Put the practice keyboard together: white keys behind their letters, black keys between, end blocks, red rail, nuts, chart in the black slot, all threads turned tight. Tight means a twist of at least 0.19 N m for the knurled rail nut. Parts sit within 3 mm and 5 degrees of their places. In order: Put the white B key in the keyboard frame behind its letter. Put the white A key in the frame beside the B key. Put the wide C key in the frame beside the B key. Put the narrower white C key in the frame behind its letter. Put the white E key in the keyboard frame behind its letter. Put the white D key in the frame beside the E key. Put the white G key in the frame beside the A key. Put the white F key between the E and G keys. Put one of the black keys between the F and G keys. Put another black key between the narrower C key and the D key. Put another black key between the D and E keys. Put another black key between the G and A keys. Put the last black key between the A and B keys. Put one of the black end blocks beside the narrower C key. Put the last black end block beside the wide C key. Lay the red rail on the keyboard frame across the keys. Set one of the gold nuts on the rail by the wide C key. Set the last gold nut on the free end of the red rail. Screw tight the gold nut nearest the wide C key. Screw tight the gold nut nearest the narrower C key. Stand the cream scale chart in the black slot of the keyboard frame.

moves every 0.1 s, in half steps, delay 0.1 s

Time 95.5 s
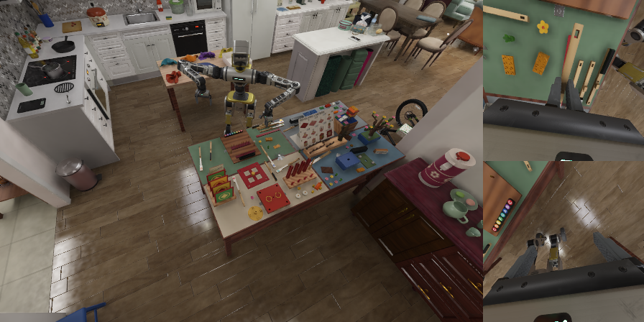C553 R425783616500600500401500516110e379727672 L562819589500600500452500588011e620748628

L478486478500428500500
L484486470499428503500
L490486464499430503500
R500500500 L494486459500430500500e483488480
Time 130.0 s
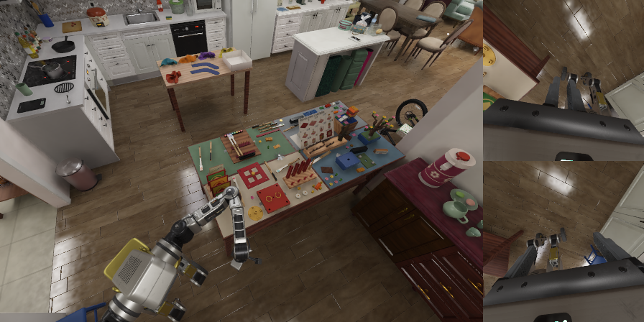C553 R436783181500600500450500414110e368726159 L504783298500600500450500413016e493738369

B511500507
B507500504
hold
hold
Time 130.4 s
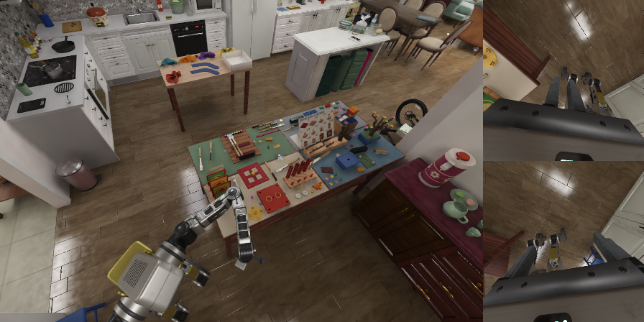C553 R441783180500600500451500413110e372726157 L507783298500600500452500413016e494738369

hold
hold
L500500500
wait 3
B503500502
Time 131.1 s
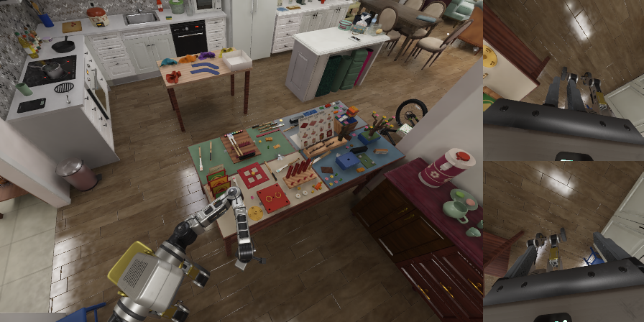C553 R441783180500600500451500413110e372726157 L507783298500600500451500413016e494738369

B507500506
B512500509
B516500512
B521500516
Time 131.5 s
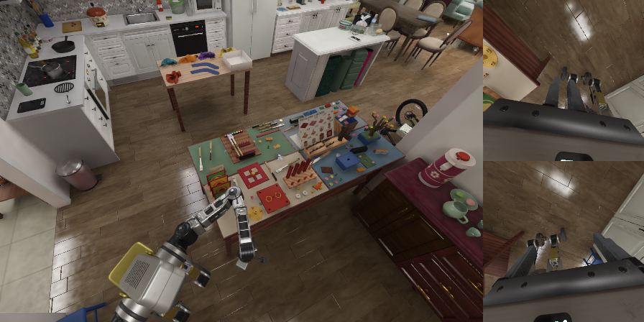C553 R446783179501600500453500412110e380726154 L510783299500600500453500412016e496738369

B525501519
B529501522
R503500501 B532501525
B536501528
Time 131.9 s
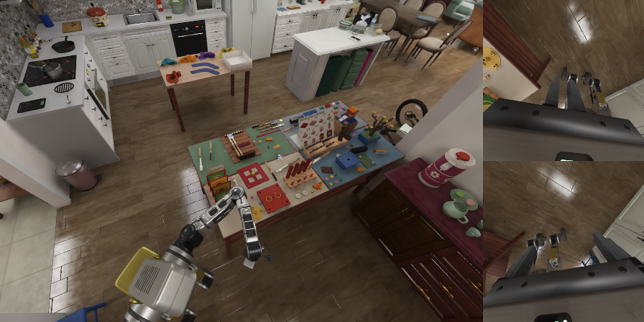C553 R463783177501600500459500409110e399726148 L519783300500600500459500409016e501738370

B540501530
B543501533
B547501536
B550502538
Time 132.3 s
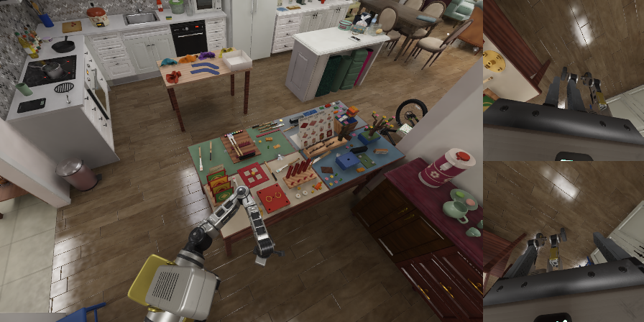C553 R489783176500600500467500405110e430726140 L533783304500600500468500405016e509739371

L501502502 B553502541
B556502543
B559502545
B562503547
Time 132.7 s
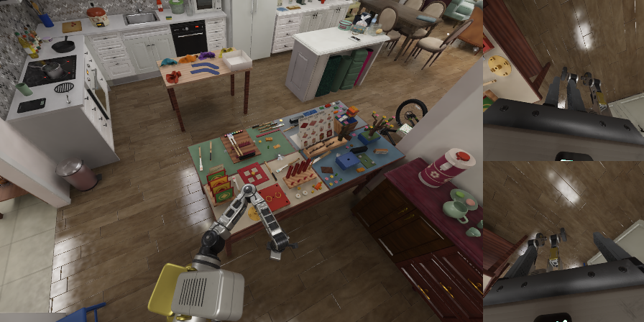C553 R523783178500600500480500402110e470726135 L550783311500600500480500402016e518739374

B564503549
R501500502 L501500502 B566503551
B568503552
B569504553
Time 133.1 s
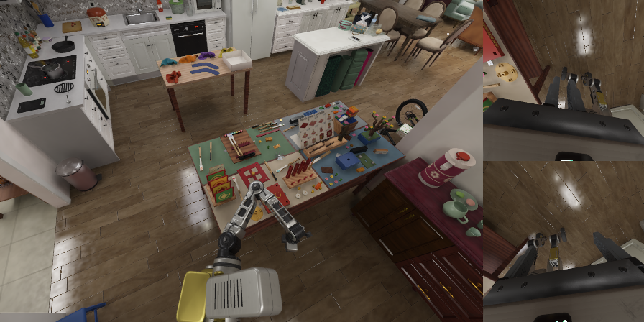C553 R563783186500600500495500400110e519726136 L570783321500600500495500400016e529739380

B571504554
B572504556
B573504556
B574504557
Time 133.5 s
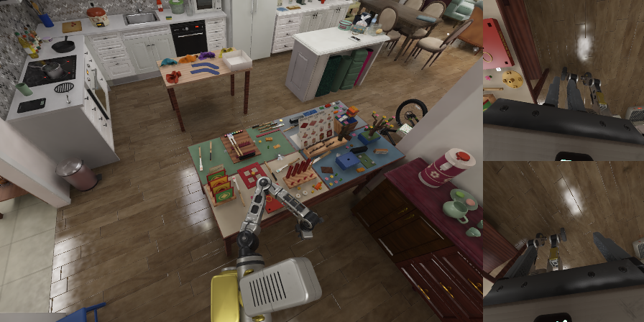C553 R606783203500600500512500401110e570726145 L590783337500600500512500401016e539739388

B574504557
B574504557
B574504557
B574503557
